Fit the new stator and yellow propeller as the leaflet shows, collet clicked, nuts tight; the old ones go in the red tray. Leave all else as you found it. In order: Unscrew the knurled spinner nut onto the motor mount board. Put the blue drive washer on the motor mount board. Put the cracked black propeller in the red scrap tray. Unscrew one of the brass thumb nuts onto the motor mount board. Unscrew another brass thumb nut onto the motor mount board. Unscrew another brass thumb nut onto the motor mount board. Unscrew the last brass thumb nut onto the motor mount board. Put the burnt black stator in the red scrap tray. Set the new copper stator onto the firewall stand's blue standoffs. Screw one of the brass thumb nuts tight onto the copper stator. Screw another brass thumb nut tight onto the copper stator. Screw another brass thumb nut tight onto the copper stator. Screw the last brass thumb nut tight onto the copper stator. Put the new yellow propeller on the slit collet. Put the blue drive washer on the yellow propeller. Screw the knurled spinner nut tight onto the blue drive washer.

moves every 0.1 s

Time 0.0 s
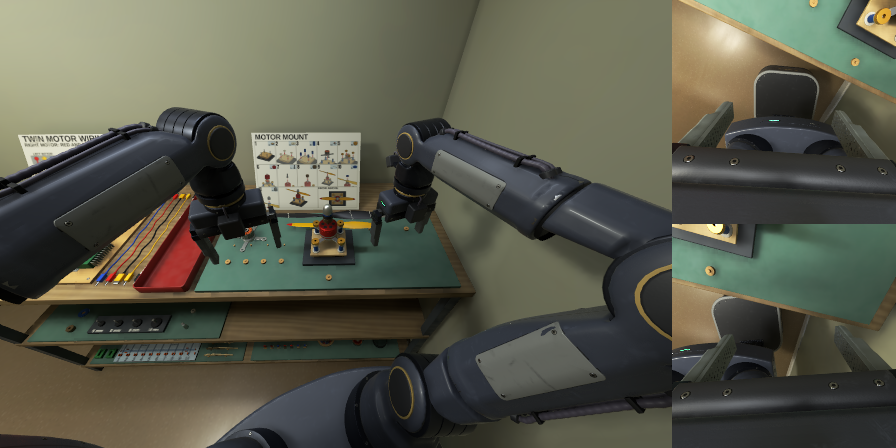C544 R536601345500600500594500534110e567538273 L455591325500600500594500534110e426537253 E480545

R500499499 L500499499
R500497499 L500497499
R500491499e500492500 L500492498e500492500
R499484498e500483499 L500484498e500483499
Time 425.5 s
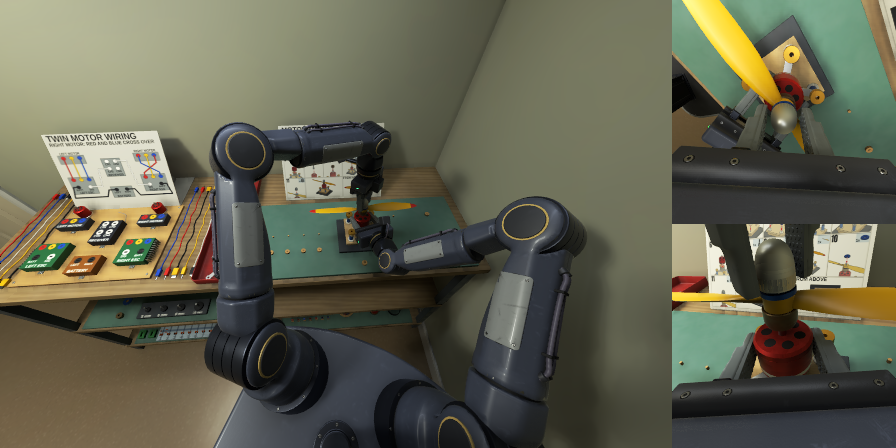C551 R521653382469526591595500533057e580575307 L522636379500600500557500582036e458560336 E520552

L500499498500441500500
L500499499500445500464
L500499499501467500500
hold
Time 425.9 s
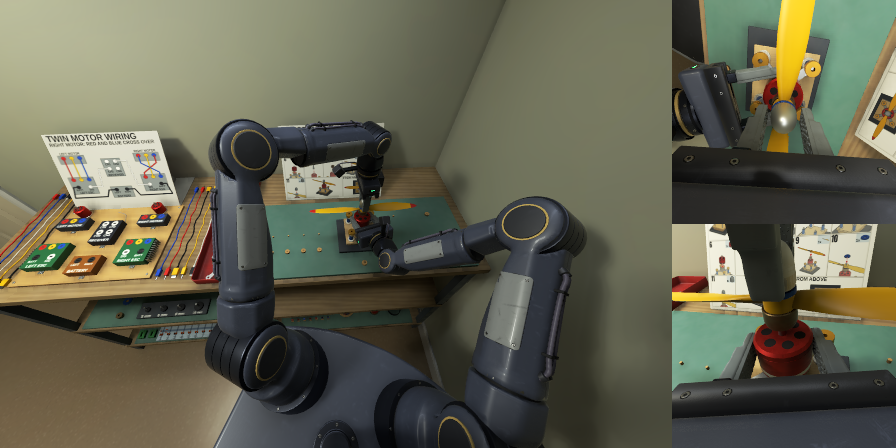C551 R521653382468526591595500533057e580575307 L522636379500600500487500599036e461557333 E520552

hold
hold
L500499499500500500500
L500499499500504500500
L500500499500525500500e495507506
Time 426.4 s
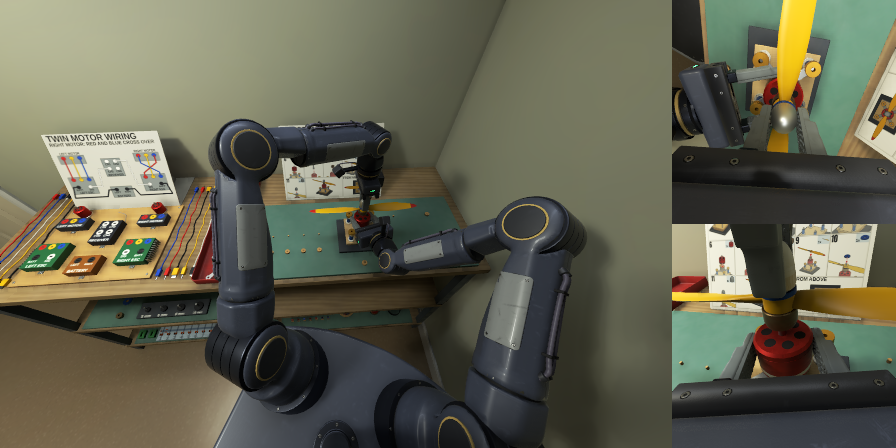C551 R521653382469526591595500533057e580575307 L522636379500600500488500599027e461557333 E520552

L500500499500547500500
L499500499500556500500
L499500499500559500500e492511510
L499500499500560500500
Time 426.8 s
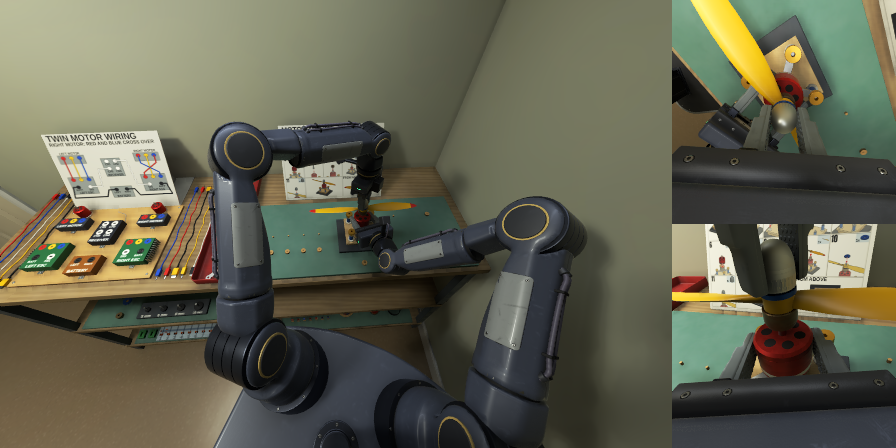C551 R521653382469526591595500533057e580575307 L522636379500600500553499585027e457560337 E520552

L499500499500559501500
L499500499500559501500e495512509
L499500499500559501500
L499500499500558501500
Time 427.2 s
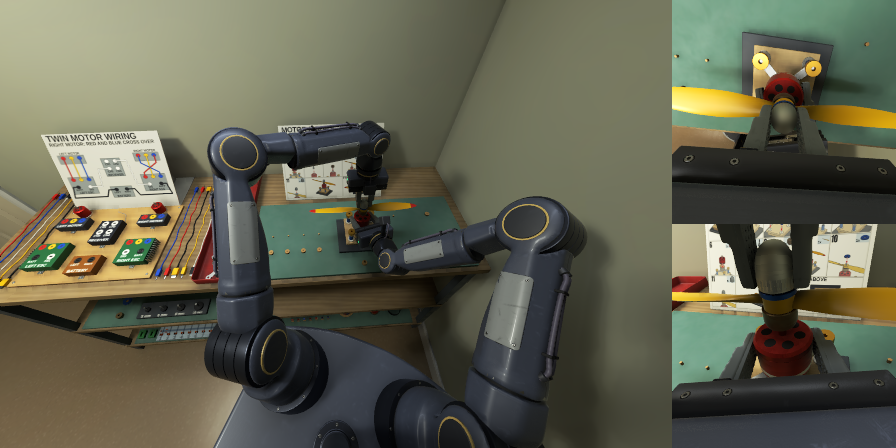C552 R521653382469526591595500533057e580575307 L522636379501600500600499500027e454565340 E520552

L499500499501559501500e496513509
L499500499501559501500
L499500499501559501500
L499500499501558501500e498512508
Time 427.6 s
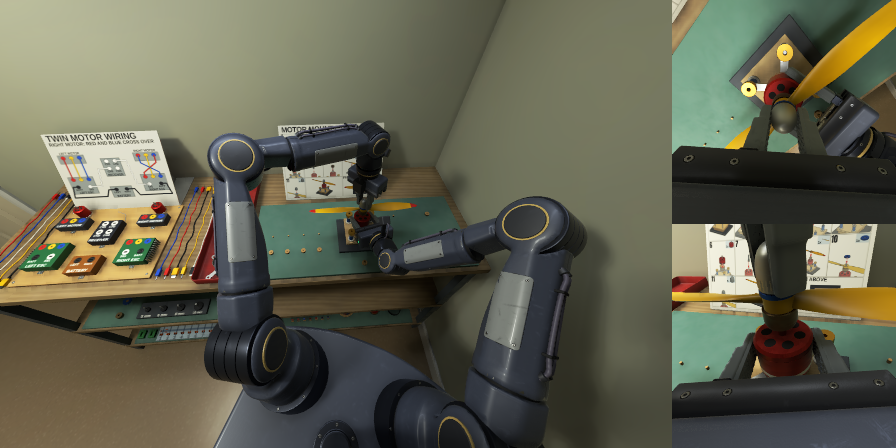C552 R521653382469525591595500533057e580575307 L522636379501600500563499422027e452569343 E520552

L499500499501560501500
L499500499501559501500e498513508
L499500499501558501500
L499500499501559501500
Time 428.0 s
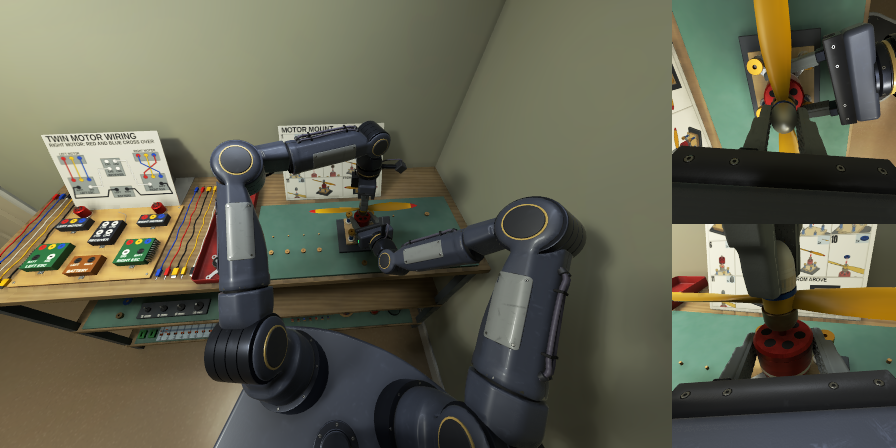C551 R521653382469525592595500532057e580575307 L522636379501600499478499403027e450575346 E520552

L499500499501559501500e499512506
L499499499501560500500
L500499498500560500500e498513506
L501500497500560500500
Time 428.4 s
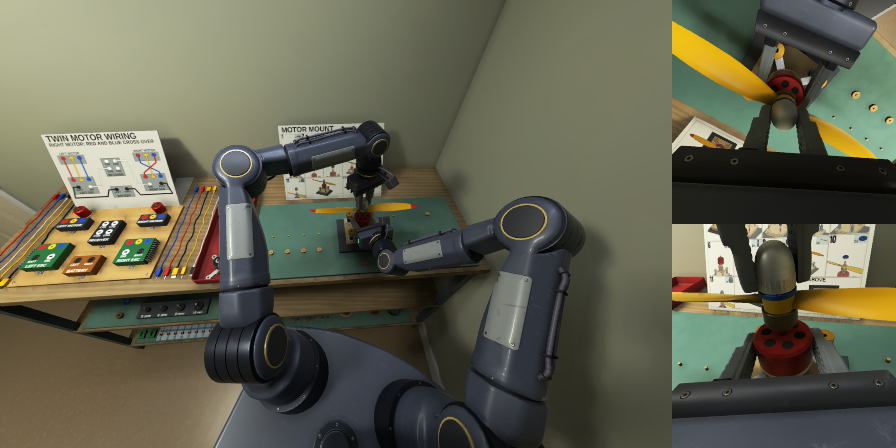C552 R521653382470525592595499532057e580574307 L522636379500600500411500455027e449579348 E520552

L500500498500561500500e500513506
L500500498500560501500
L500500498500555501500e501511505
L499500498500536500500
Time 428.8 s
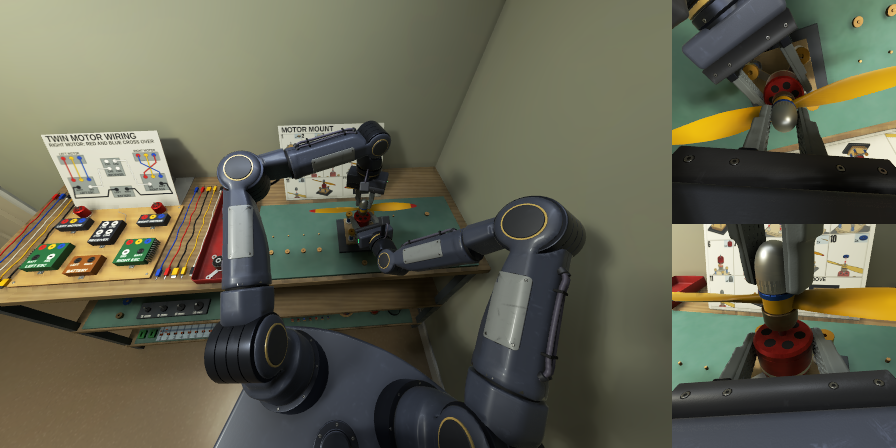C552 R521653382470526592595499532057e580574307 L522636379500600500405500531027e449584351 E520552

L499500498500513500500
hold
hold
R500499499500499500528 L499500499500501501513
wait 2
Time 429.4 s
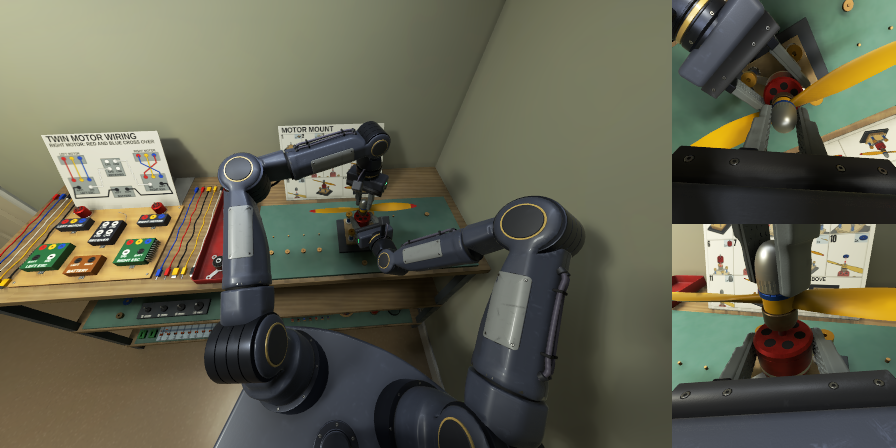C551 R521653382470526592595499532057e580574307 L522636379500600500413500550027e449585351 E520552

R500499499500499501500
hold
L501499498
hold
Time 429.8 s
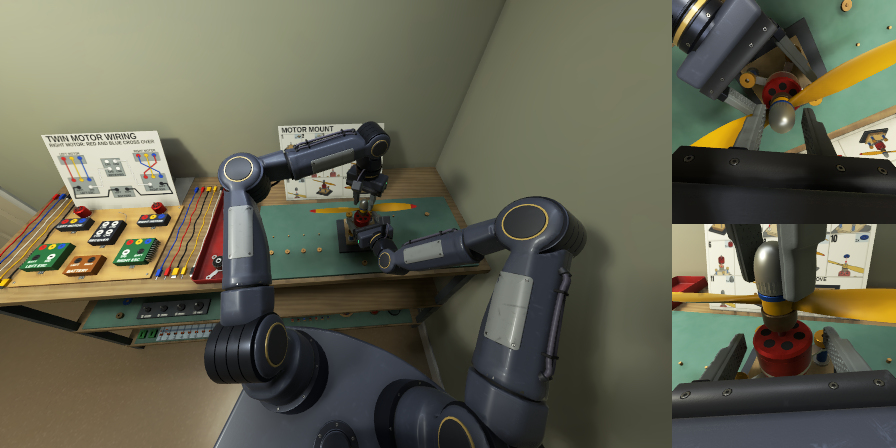C552 R521653382469526591595500532085e580575307 L522637379500600500414500550040e449585351 E520552

hold
R501498494 L500493499
R504496486 L500481499
R507494479 L500476498500497500520
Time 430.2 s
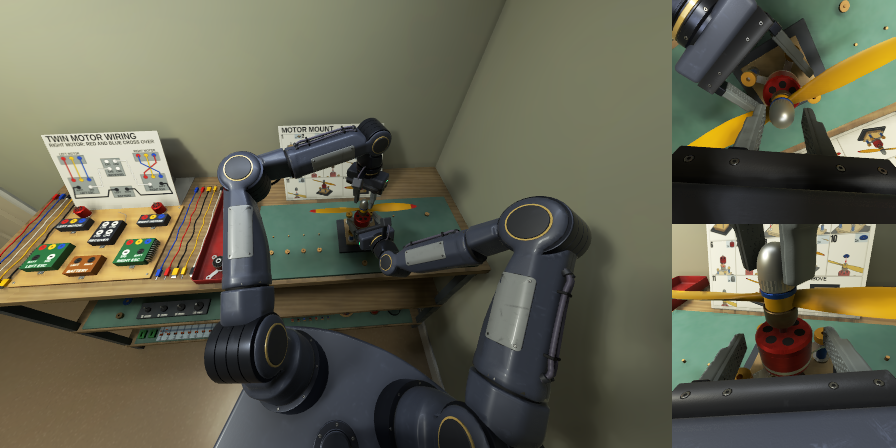C552 R521653380469526591595500533085e581573306 L522634379500600500414500550040e450583350 E520552

R510492474 L500480498500492500500
R510491471 L498484498500482500500
R510491471 L495483497500469500500e498491495
R508492474 L490482495501460500500e494488493
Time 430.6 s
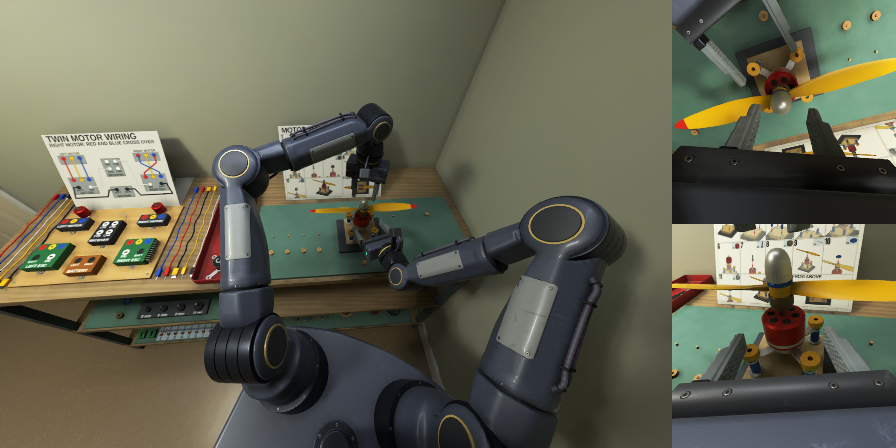C551 R525649369469526591595500533085e585568300 L521626378500600500405500531051e449578348 E520552

R507494479 L486483494501454500500e489484489
R504496486 L481486492500450500500e485482487
L477490490499448500500e481482485
R500499499 L476493490500447500500e480481482
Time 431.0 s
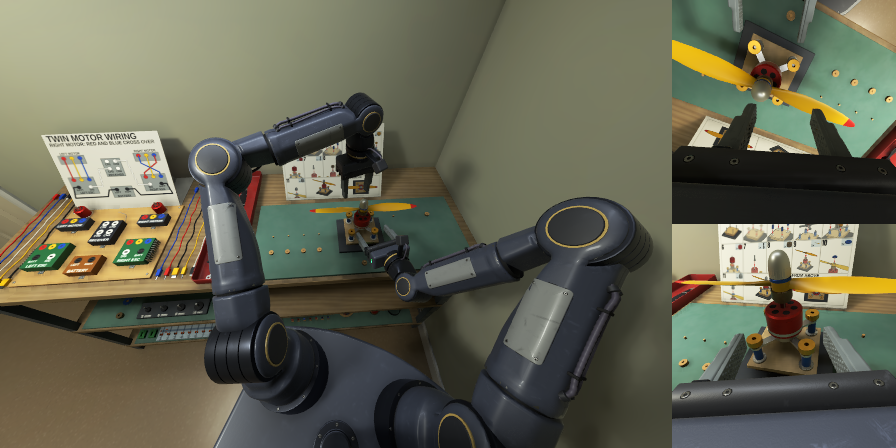C551 R528647362469526591595500533085e587566298 L513619375500600500412500452060e442570342 E520552

L475496490500446500500e480481480
L475498489500447500500e481482479
L476499489500449500500e483483479
L480499491500457500500
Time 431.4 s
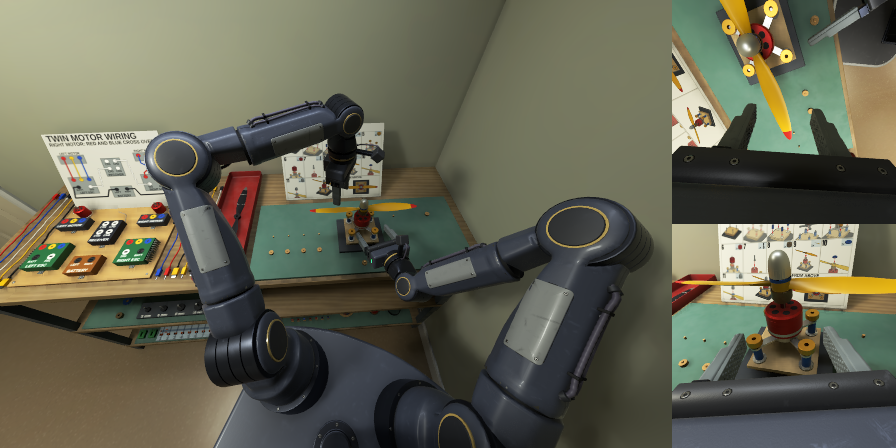C551 R528647362469526591595500533085e587566298 L502618371500600500474500404060e434562333 E520552

L485499493500467500500
L492499496500481500500
L496500498499492500500
hold
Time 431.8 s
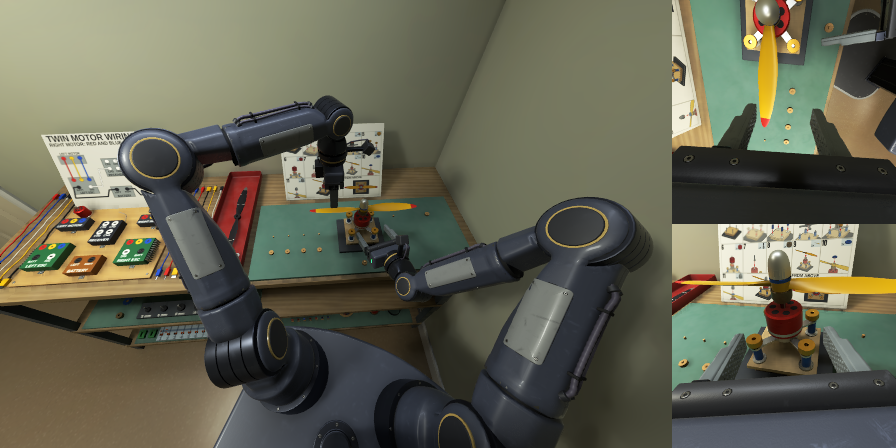C551 R528647362469526591595500533085e587566298 L497618370500600500507500400060e431558328 E520552

hold
hold
hold
hold
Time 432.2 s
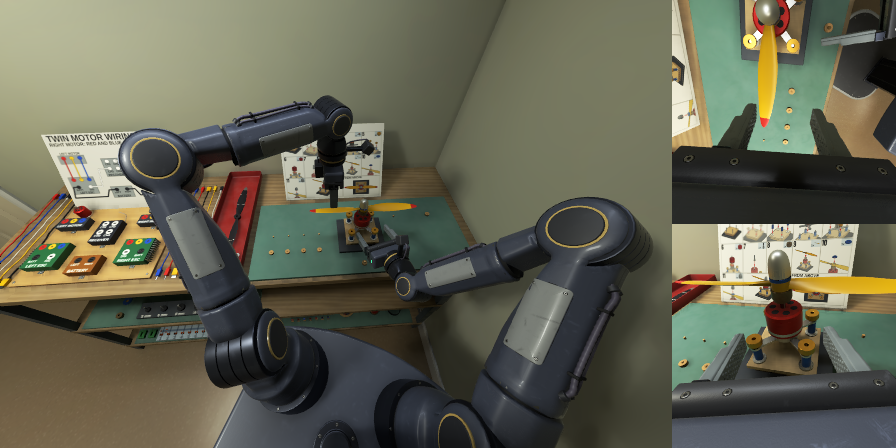C551 R528647362469526591595500532085e587566298 L497618370500600500507500400060e431558328 E520552

hold
hold
hold
hold
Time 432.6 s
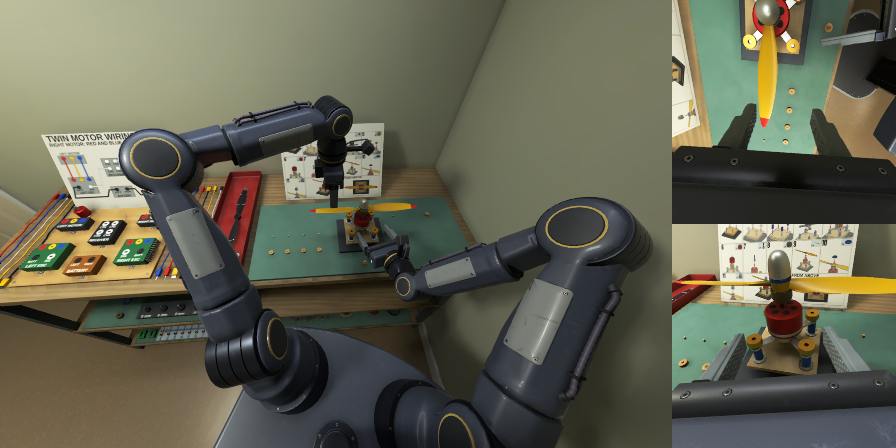C551 R528647362469526591595500533085e587566298 L498618370500600500507500400060e431558328 E520552

done
